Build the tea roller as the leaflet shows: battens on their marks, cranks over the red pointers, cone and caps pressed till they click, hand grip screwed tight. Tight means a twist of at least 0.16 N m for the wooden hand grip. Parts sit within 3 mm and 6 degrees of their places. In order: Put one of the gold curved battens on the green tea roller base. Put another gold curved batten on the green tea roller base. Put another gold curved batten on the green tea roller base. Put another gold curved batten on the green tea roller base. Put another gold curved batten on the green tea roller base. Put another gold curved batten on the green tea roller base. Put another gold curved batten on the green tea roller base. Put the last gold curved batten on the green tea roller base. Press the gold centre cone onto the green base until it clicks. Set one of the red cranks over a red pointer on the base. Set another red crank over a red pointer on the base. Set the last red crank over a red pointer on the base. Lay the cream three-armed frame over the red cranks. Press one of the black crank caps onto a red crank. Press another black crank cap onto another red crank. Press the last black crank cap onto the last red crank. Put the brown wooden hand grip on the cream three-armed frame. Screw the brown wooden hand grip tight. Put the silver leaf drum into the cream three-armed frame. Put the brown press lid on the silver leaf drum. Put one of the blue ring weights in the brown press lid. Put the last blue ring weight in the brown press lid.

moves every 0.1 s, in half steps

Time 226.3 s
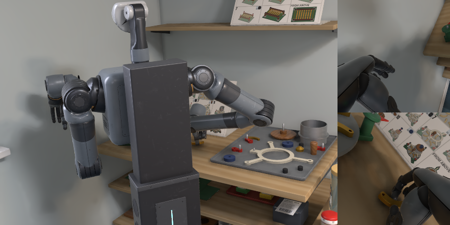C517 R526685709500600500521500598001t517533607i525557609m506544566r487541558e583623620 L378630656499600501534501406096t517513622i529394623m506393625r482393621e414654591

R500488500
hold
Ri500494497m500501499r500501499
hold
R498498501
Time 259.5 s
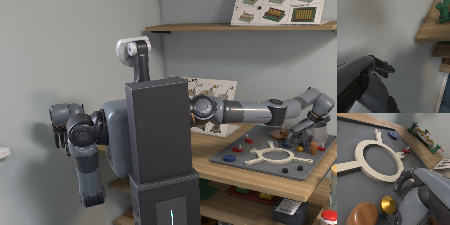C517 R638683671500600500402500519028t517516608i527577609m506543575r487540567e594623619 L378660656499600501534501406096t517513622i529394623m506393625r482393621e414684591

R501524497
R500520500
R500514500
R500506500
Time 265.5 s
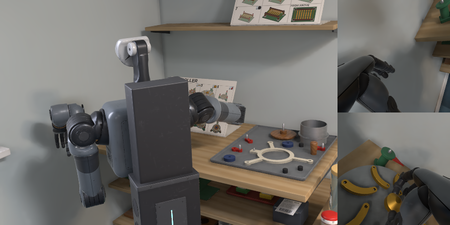C517 R466671724501600500425501566016t517524608i526568609m506545564r487542557e564637667 L378660656499600501534501406096t517513622i529394623m506393625r482393621e414684591

hold
hold
R504500500
R507504501
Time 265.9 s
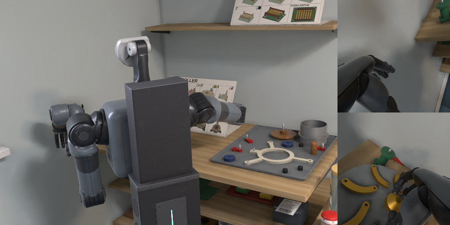C517 R466671724501600500425500566016t517524608i526568609m506545564r487542557e564637667 L378660656500600501534501406096t517513622i529394623m506393625r482393621e414684591

R504506500
R503508501
R500508500
R500510500
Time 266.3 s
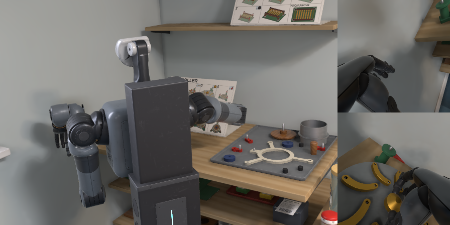C517 R467673724501600500425500566016t517524608i526568609m506545564r487542557e565637666 L378660656500600501534501406096t517513622i529394623m506393625r482393621e414684591

R500510500
R499508498
R499508498
R500508500
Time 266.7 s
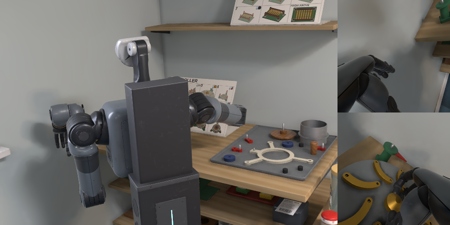C517 R467676724501600500425501566016t517524608i526568609m506545564r487542557e564638666 L378660656500600501534501406096t517513622i529394623m506393625r482393621e414684591

R500504500
hold
hold
Rt501503499i500496498
R500496500t500501500i500499500
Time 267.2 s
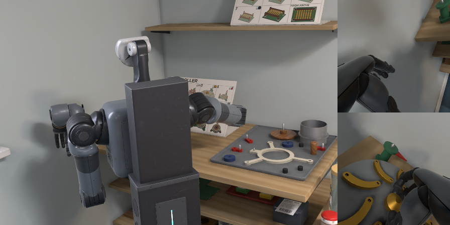C517 R467676724501600500425500566016t517524608i526568609m506545564r487542557e564638666 L378660656499600501534501406096t517513622i529394623m506393625r482393621e414684591

R500486500t500499500i500501500
R500476500t500498500i500501500
R500470500t500497500i500502499
R500470500t501502499i500498499m500499511r500498510
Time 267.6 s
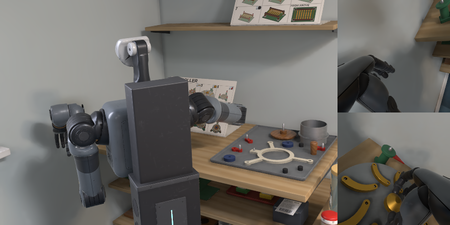C517 R467672724501600500425500566020t516521608i526571609m506545564r487542557e564637667 L378660656499600501534501406096t517513622i529394623m506393625r482393621e414684591

R500476500t501506499i499495499m500499509r500498509
Rt501509498i499492498m500500504r500500504
Rt500501500i500499500m500501503r500500503
Rt500501501i500496501
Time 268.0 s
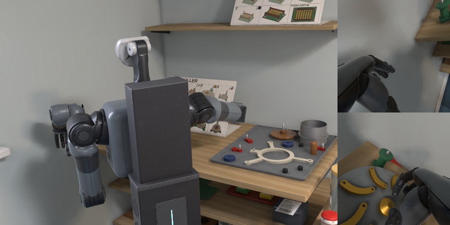C517 R466669724501600500425500566010t517528607i526565607m506544572r487541564e564636667 L378660656499600501534501406096t517513622i529394623m506393625r482393621e414684591

R502502499i500497501
R500504500t500502501
R500508500t500504500i499495500
R500510500t500504499i500495500
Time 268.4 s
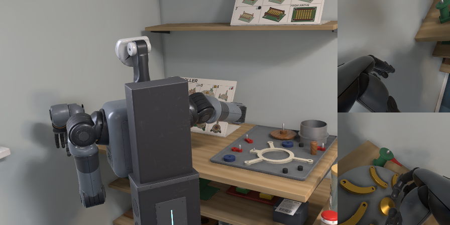C517 R467670724501600500425500566008t517529608i525561609m506544575r487540567e564636667 L378660656499600501534501406096t517513622i529394623m506393625r482393621e414684591

R500512500
R499512498t500503500i500497500
R499514498
R501516497498500501500t500503501
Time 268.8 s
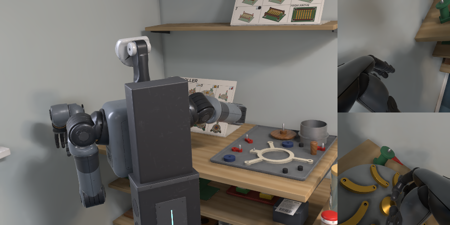C517 R466671724500600501425500566002t517532608i525557608m506544575r487540567e564637667 L378660656499600501534501406096t517513622i529394623m506393625r482393621e414683591

R501518497t500499500i500501501
R501520497t501502499i500498500m500500499r500500499
Rt501503499m500500497r500500497
Ri500497500
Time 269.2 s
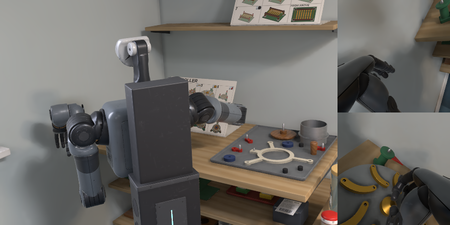C517 R466671724499600500425499566002t517532607i525557607m506544573r487540566e564637666 L378660656499600501534501406096t517513622i529394623m506393625r482393621e414683591

Rm500500497r500500497
Rm500500497
hold
Rr500501498
hold
